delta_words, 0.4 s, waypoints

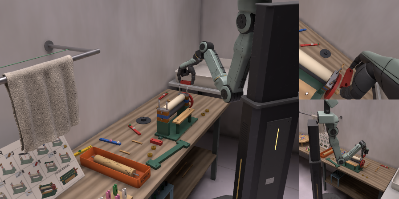R 220 605 1734, 0 100 1, -85 0 53, 44, tips 19 13 149, 19 98 150, 8 54 76, -13 51 67. Base. Camera 866, -1 39 92, 100 3 0

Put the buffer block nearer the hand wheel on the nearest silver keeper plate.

R left 19 up 1 near 26 tipaway 0 close 15t501517498i502482498m500499501r500500500 B500500500
